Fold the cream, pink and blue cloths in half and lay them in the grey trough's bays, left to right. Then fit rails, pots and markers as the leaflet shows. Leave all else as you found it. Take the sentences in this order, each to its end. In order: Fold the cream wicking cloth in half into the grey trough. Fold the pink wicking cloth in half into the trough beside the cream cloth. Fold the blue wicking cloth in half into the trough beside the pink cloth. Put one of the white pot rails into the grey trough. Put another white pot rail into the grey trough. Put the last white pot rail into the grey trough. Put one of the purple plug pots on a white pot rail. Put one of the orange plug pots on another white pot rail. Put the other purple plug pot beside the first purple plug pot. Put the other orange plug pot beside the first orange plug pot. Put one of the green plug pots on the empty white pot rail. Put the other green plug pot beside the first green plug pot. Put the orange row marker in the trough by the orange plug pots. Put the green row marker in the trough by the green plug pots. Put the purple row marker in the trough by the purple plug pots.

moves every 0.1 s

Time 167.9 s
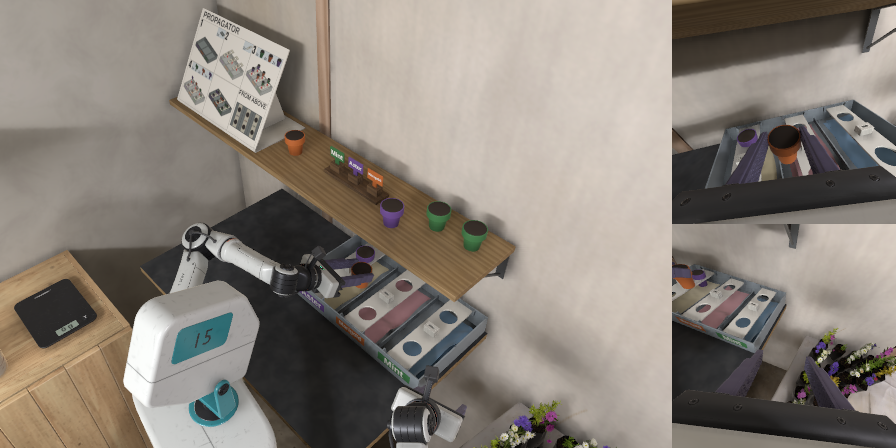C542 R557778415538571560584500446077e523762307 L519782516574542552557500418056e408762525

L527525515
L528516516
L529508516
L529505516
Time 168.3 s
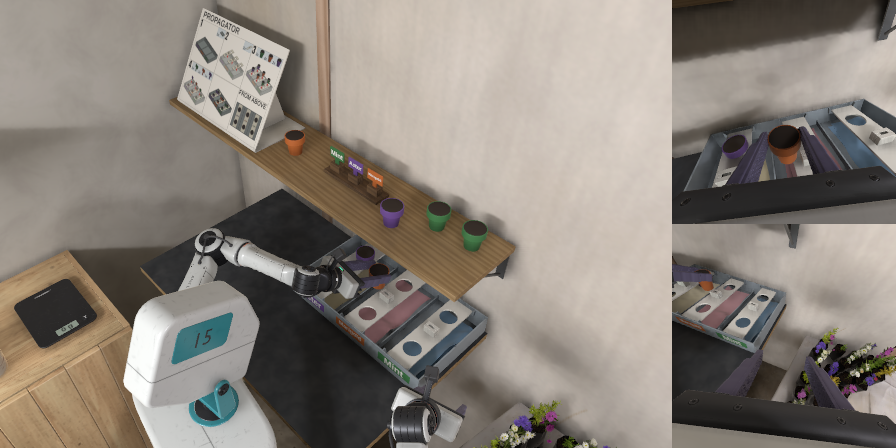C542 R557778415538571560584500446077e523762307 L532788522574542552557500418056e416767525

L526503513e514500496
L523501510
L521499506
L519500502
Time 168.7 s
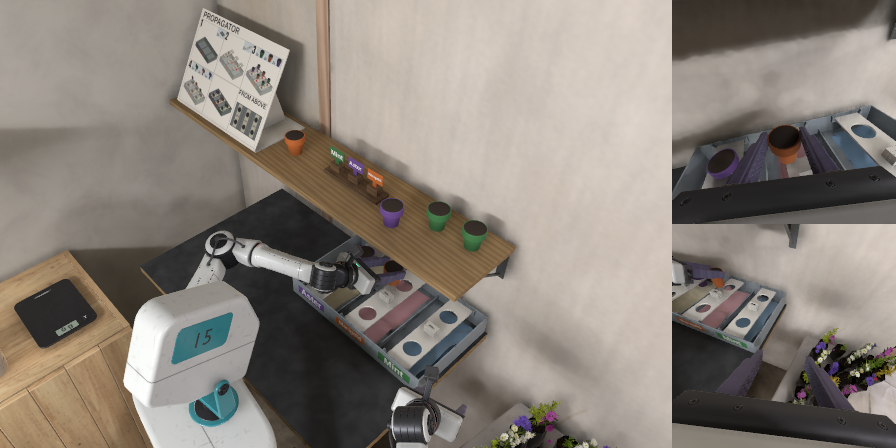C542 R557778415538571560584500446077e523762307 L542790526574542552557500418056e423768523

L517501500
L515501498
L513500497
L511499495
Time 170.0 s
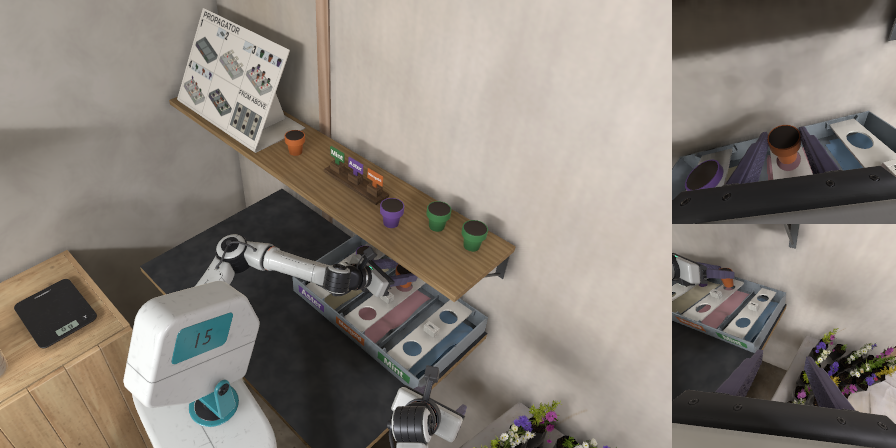C542 R557778415538571560584500446077e523762307 L550790525575542552557500418056e431768520

L500502500
L500505499
L500509499
L500510500
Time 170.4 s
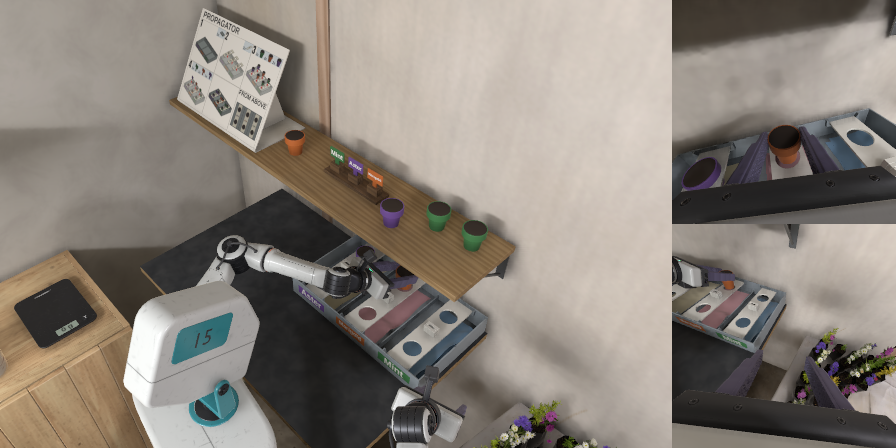C542 R557778415538571560584500446077e523762307 L550793524574542552557500418056e431769520

L500511500
L500511500
L500511500
L500511500
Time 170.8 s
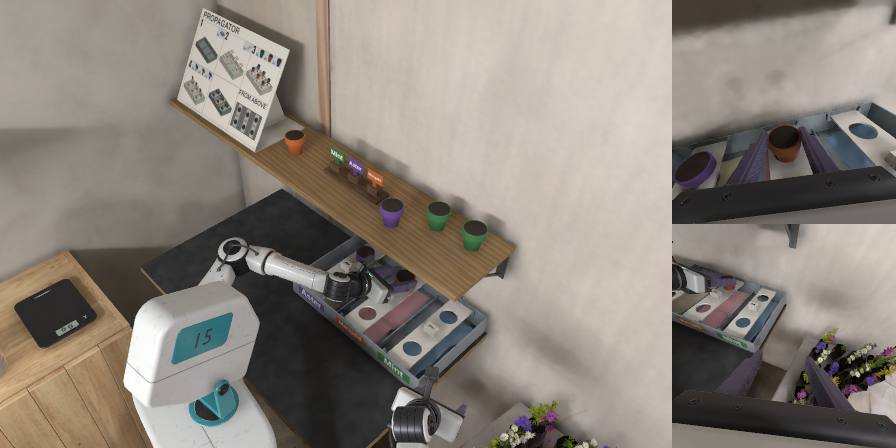C542 R557778415538571560584500446077e523762307 L550798524574542552557500418056e431772520

L500509500
L500508500e500500500
L500507500
L500505499
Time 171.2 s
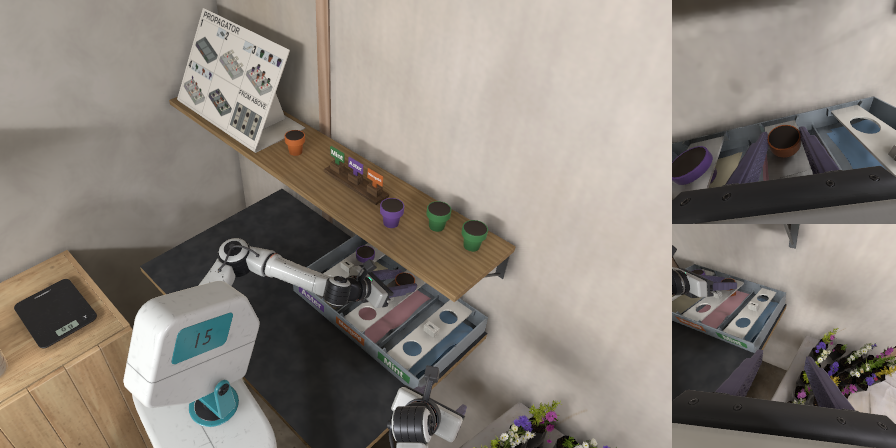C542 R557778415538571560584500446077e523762307 L550801524575542552557500418056e431772520

L500504500
L500503500
hold
L499502500
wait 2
L500503500
hold
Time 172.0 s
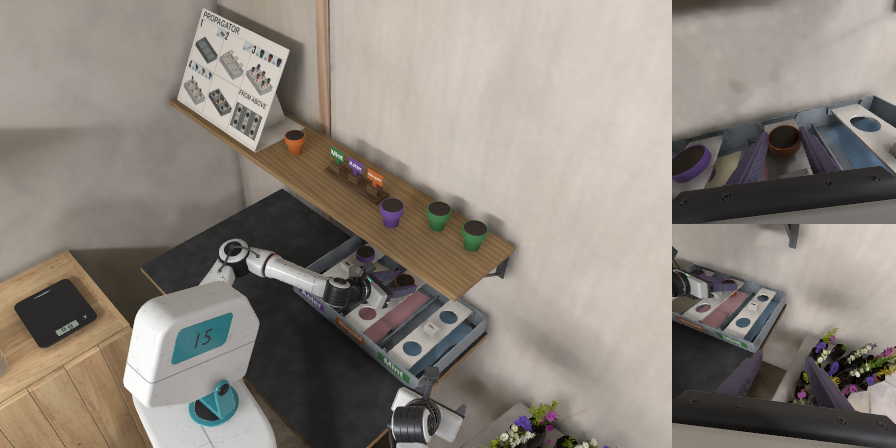C542 R557778415538571560584500446077e523762307 L550802524575541552557500418057e431773521

L500503500500500500519
L500502500
hold
hold
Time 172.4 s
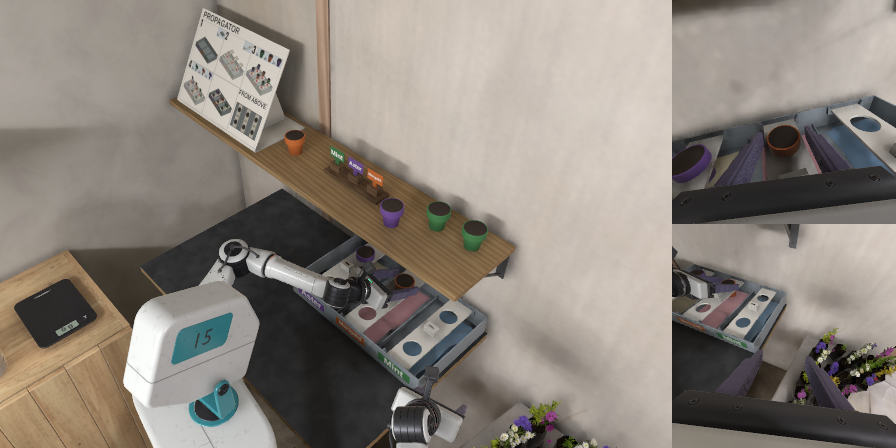C542 R557778415538571560584500446077e523762307 L550802524575541552557500418076e431773521

hold
hold
L500499500
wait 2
L499496500
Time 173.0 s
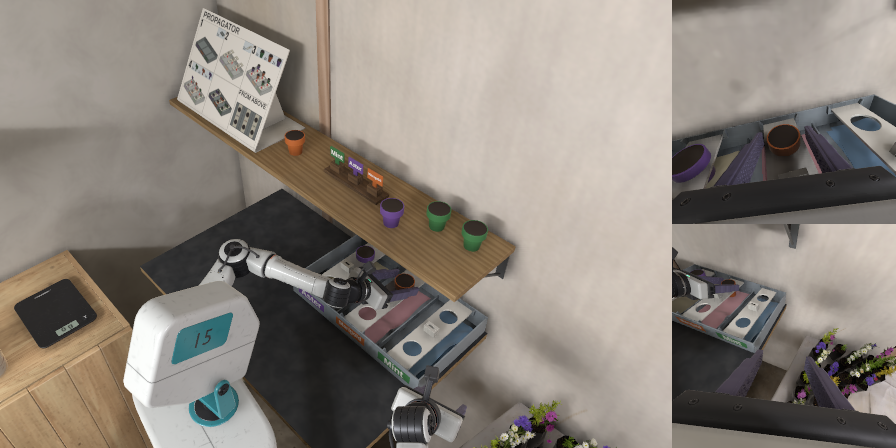C542 R557778415538571560584500446077e523762307 L550802524575542552557500418076e431773521

L497493499499500501500
L495491497
L493490495
L490489491
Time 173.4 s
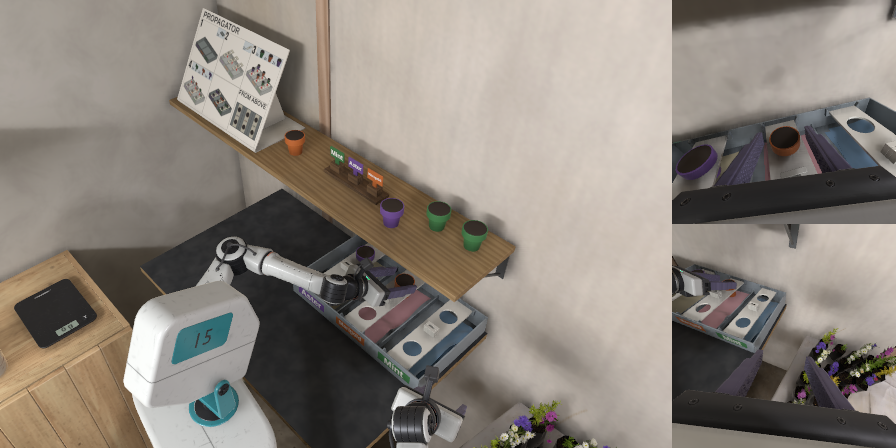C542 R557778415538571560584500446077e523762307 L547798523574543552557500418076e429771521

L487487487
L482486482
L477485478
L475482476e491485500
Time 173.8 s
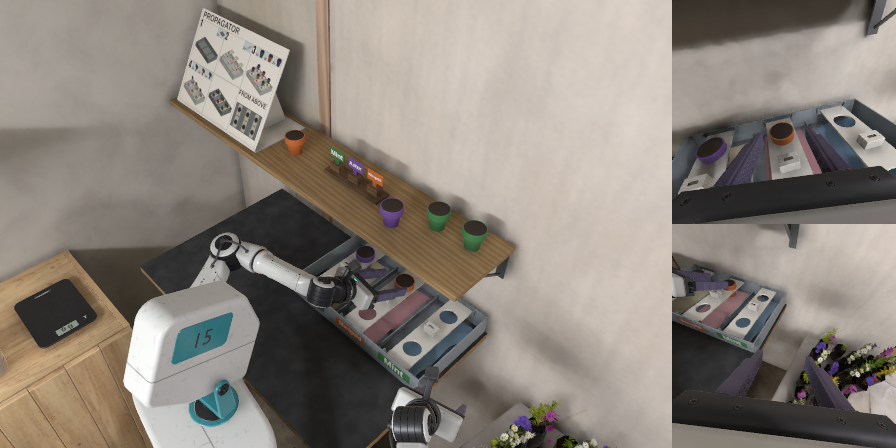C542 R557778415538571560584500446077e523762307 L538792514575542551557500418076e426768522

L474479476500500500503
L474475477
L474471479500501501506
L473466480
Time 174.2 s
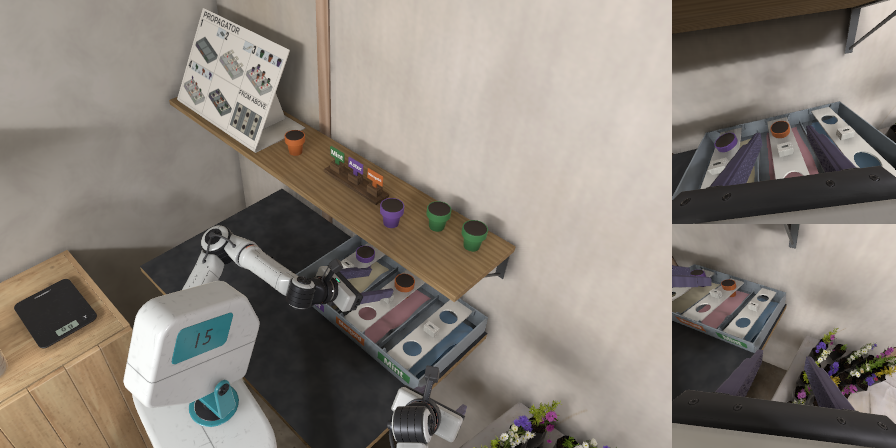C542 R557778415538571560584500446077e523762307 L528782505575542551556500417082e422761521

L473463482
L475460484500501500500e487477495
L476458486500502500500e485477494
L476456487499503501500
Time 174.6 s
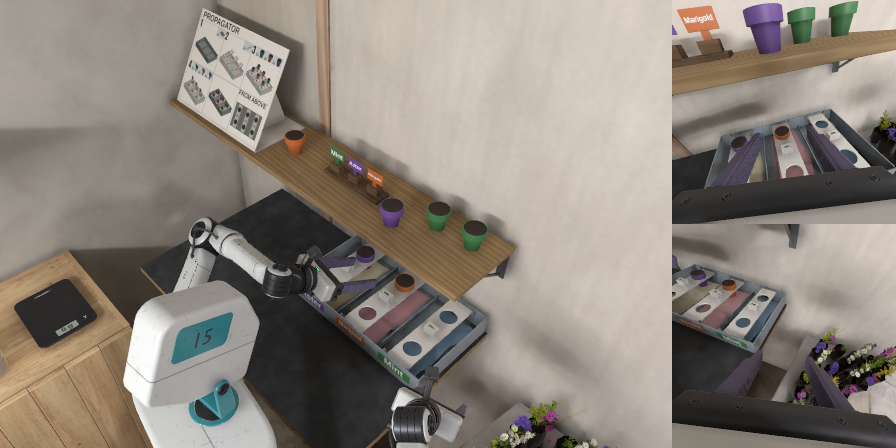C542 R557778415538571560584500446077e523762307 L515762497576542549554500416082e416752519

L478455487499503501500
L481454491500502500500
L486454494500502500500
L492452498
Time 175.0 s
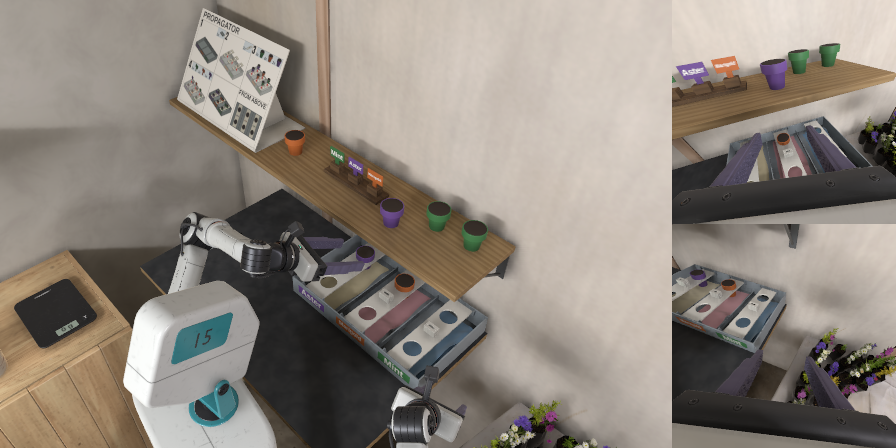C542 R557778415538571560584500446077e523762307 L508741494578543546551500414082e412745516

L496452502
L498454503e499481486
L498459502
L500471502
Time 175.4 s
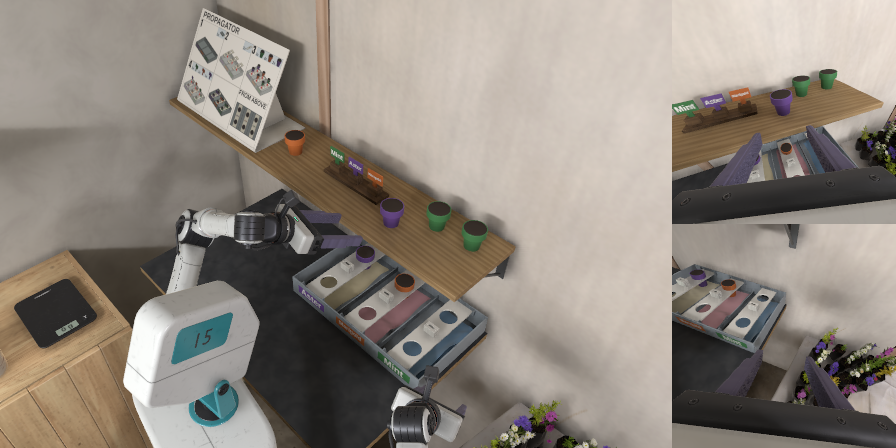C542 R557778415538571560584500446077e523762307 L507722494577543546551500414082e412736510

L504484503
L511491507
L517493510
L523496513
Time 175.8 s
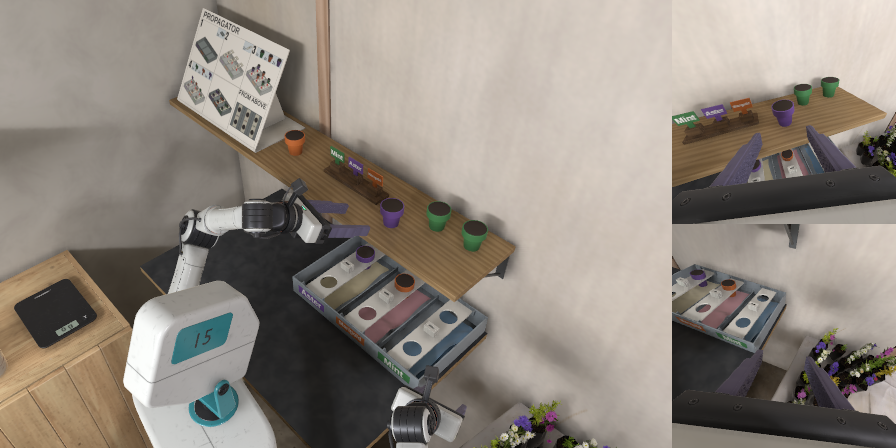C542 R557778415538571560584500446077e523762307 L512718498577543546551500414082e415735508

L527497515
L529498516
L528499515
L517500508
